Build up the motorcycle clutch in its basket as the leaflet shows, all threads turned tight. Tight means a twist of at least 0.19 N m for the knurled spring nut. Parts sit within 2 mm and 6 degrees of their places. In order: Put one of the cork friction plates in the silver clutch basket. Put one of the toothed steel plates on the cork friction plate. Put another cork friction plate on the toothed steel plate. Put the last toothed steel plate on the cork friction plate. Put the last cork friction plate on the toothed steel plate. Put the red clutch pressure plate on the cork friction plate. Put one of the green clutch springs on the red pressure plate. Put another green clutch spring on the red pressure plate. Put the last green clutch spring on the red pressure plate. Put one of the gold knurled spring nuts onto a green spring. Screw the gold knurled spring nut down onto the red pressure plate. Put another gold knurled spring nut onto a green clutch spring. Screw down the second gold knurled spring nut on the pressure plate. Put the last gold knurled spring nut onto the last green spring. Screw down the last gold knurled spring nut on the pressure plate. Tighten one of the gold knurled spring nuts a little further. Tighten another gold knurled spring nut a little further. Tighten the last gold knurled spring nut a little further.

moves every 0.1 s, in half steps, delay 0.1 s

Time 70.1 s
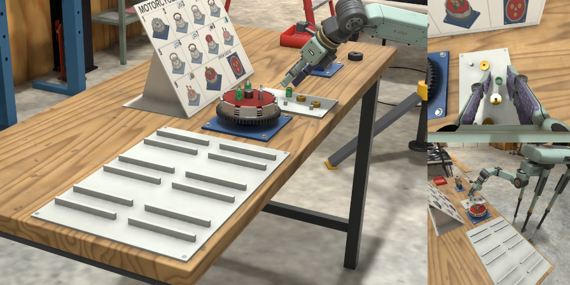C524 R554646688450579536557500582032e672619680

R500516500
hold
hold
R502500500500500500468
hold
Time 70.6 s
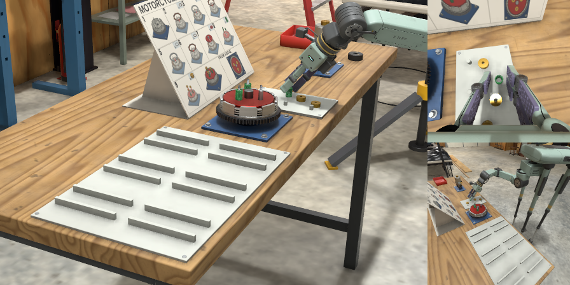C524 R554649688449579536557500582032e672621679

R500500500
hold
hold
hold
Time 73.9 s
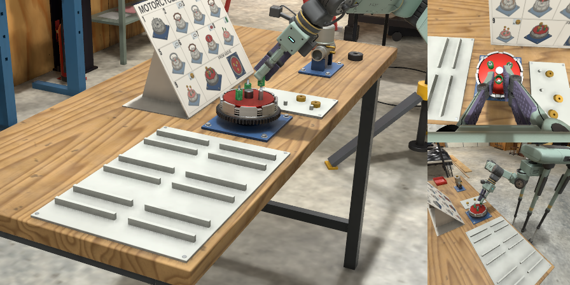C524 R532625640443579524539500592017e634594683

R500518500
R500520500
R500522500
R500524500
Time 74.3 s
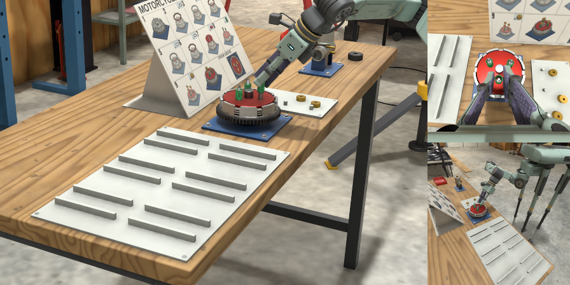C524 R532629640443579524539500592017e634596683

R500522500500500500510
R500514500500500500507
hold
hold
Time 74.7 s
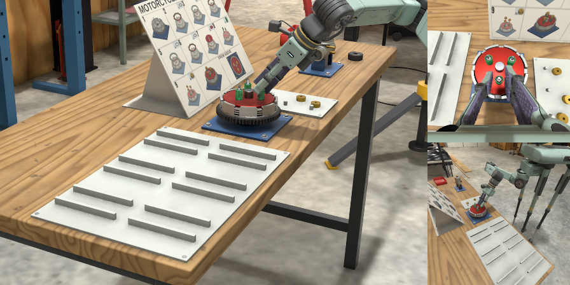C524 R531633640443579524539500592024e634598684

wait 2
R500474502502498498500
R502450512502496494512
R506446542505484482500
R513462577507472468500
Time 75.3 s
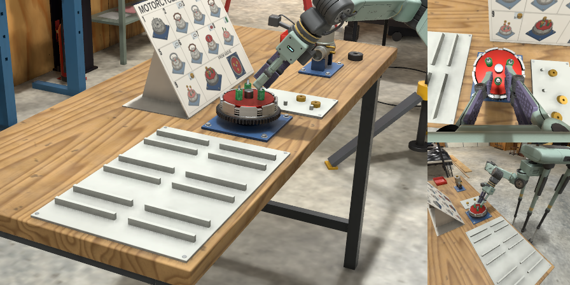C524 R532628641444579524537498593024e634596683

R516482601507460458500
R518494611506454454500e504506502
R518504615504452454500
R518512613502450456500
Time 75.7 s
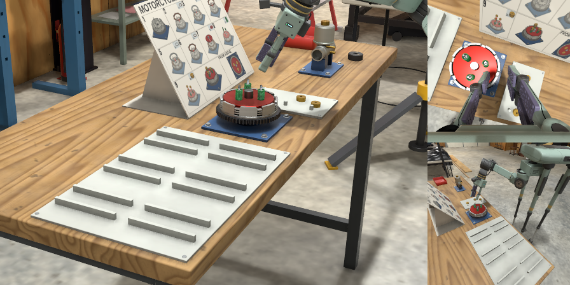C524 R535623659462591516511488599036e638594683

R518530605498448458500
R517552595495450460500e466496497
R511578570495458466500e472498497
R508590546497468476500
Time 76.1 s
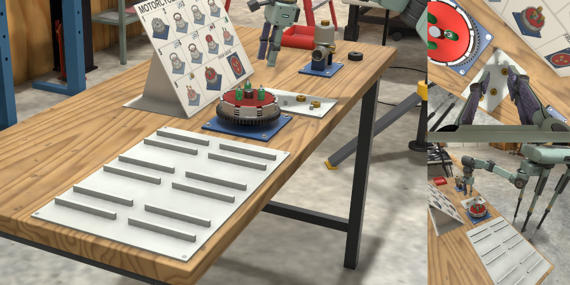C524 R538629681487599504473493596036e632595683

R503582520497478486500
R502566508498488492500
R500534500500494496500
R500512498
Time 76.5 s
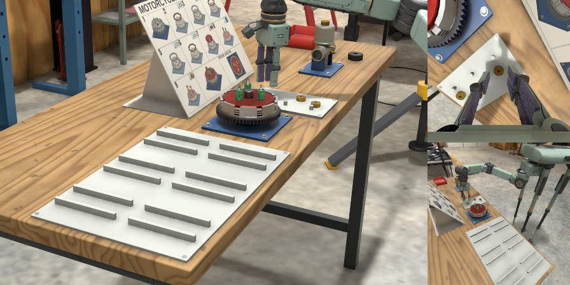C524 R539645687499600499456500590036e629600684

hold
hold
R502514500
R502526500500498500500
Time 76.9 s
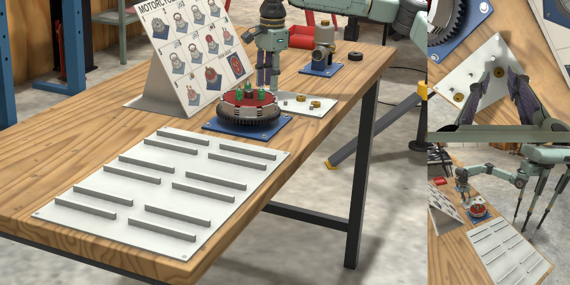C524 R539647687500600500455500589036e629600684

R502532500
R500526500500498500500
R500516500
hold
